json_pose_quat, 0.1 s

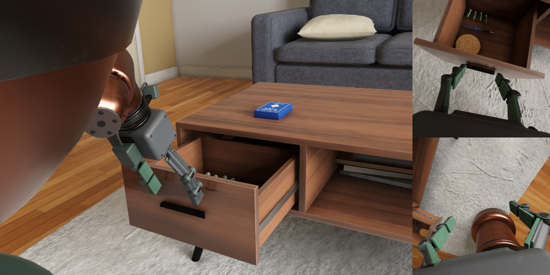R 509 7 659, 0 0 -100, 0 -100 0, 138. L 246 497 387, 33 34 -88, 71 -70 -1, 84. Camera 177 -156 713, 19 92 -33, 97 -23 -6
{"right": {"position": [0.509, 0.007, 0.659], "rotation": [0.001, -1.000, 0.000, -0.001], "gripper": 0.138}, "left": {"position": [0.246, 0.497, 0.387], "rotation": [0.097, -0.895, -0.374, -0.224], "gripper": 0.084}}

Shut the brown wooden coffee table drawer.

{"right": {"rotation": [0.000, -1.000, 0.000, 0.000]}, "left": {"position": [0.256, 0.508, 0.388]}}
